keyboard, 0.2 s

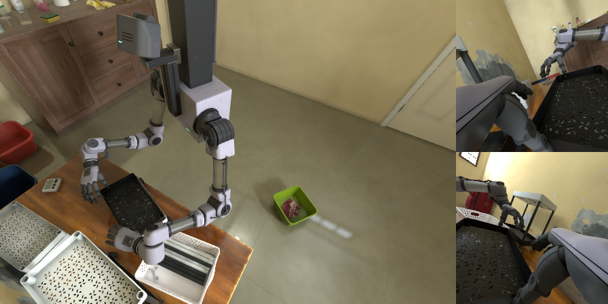R -545 959 509, 33 85 -41, 10 -46 -88, 96, tips 16 -11 123, 26 106 124, 5 106 125, -16 106 122, -39 101 104. L -372 960 318, -38 85 36, 87 46 -17, 96, tips 17 8 124, 26 -105 124, 5 -106 125, -16 -106 122, -40 -102 103. Base. Camera 1426, 6 76 64, 100 -8 0

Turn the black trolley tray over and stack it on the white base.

R> a5 r1 w9 k2 j2 x19 L> d8 s6 k2 j2 x20 thumb 0 1 1
